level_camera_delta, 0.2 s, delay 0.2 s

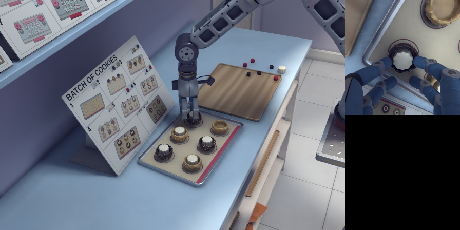R 18 835 1119, 0 100 0, 12 0 -99, 33, tips 18 -24 147, 18 25 147, -18 18 146, -18 -18 146. Camera 1743, -3 60 80, 100 5 0

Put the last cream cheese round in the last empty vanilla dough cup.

R504479502500500500506t500497499i500503499m500507501r500491501
